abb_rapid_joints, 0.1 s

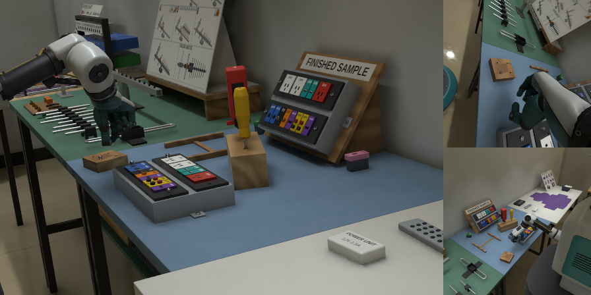R joints 5 22 104 52 -84 -49, 421 -251 77, 0 0 -100, 54 84 0, 6, tips 18 32 107, 18 62 108, 7 44 74, -10 41 66, -21 39 59. Torso joints 443. Base. Camera 50 -1807 455, 36 90 -25, 91 -40 -10
MoveAbsJ [4.9,22.5,104.4,51.8,-83.8,-48.8], vmax, fine, tool0;
g_MoveTo 5.9;
Set_thumb [17.9,32.0,106.7];
Set_index [17.9,62.2,107.5];
Set_middle [6.5,43.7,74.2];
Set_ring [-9.6,40.5,66.1];
Set_little [-21.5,39.0,59.4];
Set_torso [443.0];
Set_base [0.0,0.0,0.0];

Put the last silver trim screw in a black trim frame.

MoveAbsJ [7.5,10.1,103.6,43.7,-92.3,-57.3], vmax, fine, tool0;
Set_thumb [17.8,31.6,106.1];
Set_index [17.7,62.3,107.5];
Set_middle [6.5,43.7,73.8];
Set_ring [-9.7,40.6,65.8];
Set_little [-21.3,39.0,58.9];
Set_base [0.2,0.1,0.0];
